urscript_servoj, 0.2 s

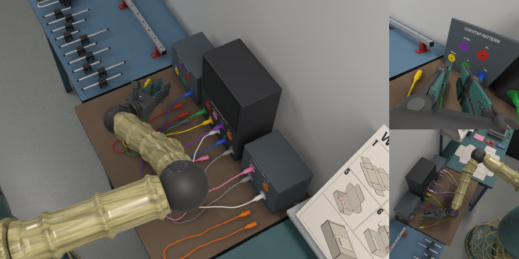R joints 97 13 58 111 2 65 117, 766 197 60, 85 42 -31, 44 -90 0, 22. Torso joints 615. Camera 367 -743 1333, 27 48 -83, 87 -49 0
servoj([1.6882, 0.2317, 1.0060, 1.9308, 0.0290, 1.1270, 2.0333])
rq_move(205)
set_torso([0.615])

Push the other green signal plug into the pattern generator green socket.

servoj([1.6761, 0.2156, 0.9891, 1.9125, -0.0168, 1.0950, 2.0580])
